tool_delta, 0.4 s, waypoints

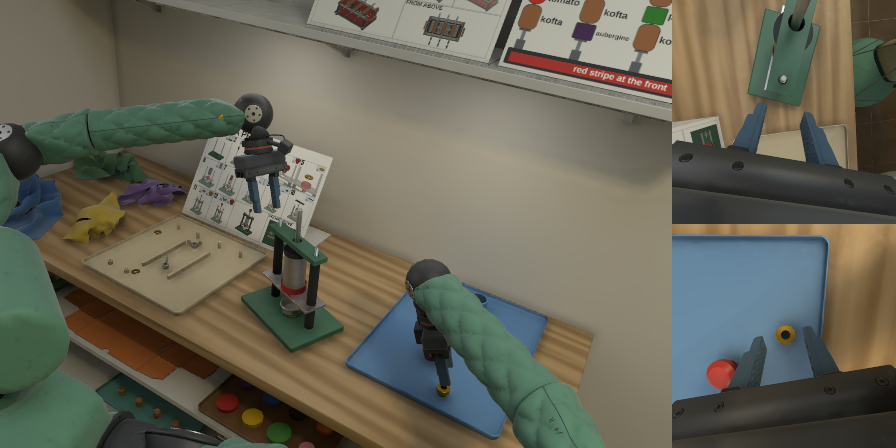R 305 775 835, 33 94 -10, -27 -1 -96, 44. L -97 595 1133, 21 94 -27, -77 0 -64, 41. Base. Camera 843, 5 48 87, 99 -11 0

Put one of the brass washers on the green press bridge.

R500500500 L348533514501485497494 B500500500
